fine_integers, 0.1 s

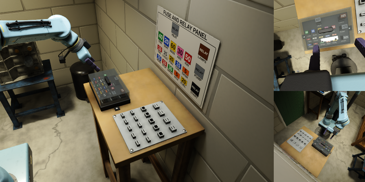R 556 238 1045, 55 0 -84, 2 -100 1, 72. Base. Camera 425 -567 1509, 31 71 -63, 92 -40 0
55643,23845,104453,30090,324,8979,7200,0,0,0

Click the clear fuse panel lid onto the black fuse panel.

done
